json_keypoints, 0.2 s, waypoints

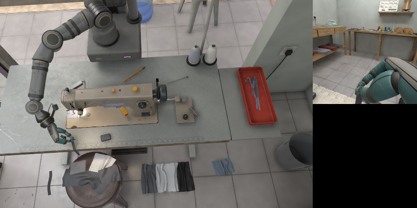R 626 -155 839, 10 70 -71, 99 -1 12, 0, tips 13 33 104, 14 46 105, 6 37 57. Base. Camera 990 253 1942, -43 0 -91, 5 100 -2
{"arm": {"points": [614.8, -238.9, 923.8, 616.6, -155.0, 837.5, 636.4, -155.3, 839.9], "thumb": [12.6, 33.1, 104.0], "index": [13.5, 46.4, 105.4], "middle": [5.6, 37.0, 56.7]}, "base": [0.0, 0.0, 0.000]}

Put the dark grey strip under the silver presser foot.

{"arm": {"points": [562.0, -244.3, 889.7, 535.2, -155.1, 813.4, 554.6, -155.4, 808.8], "thumb": [13.0, 35.6, 103.1], "index": [14.6, 42.6, 104.0], "middle": [5.5, 37.0, 56.1]}, "base": [0.0, 0.2, 0.000]}
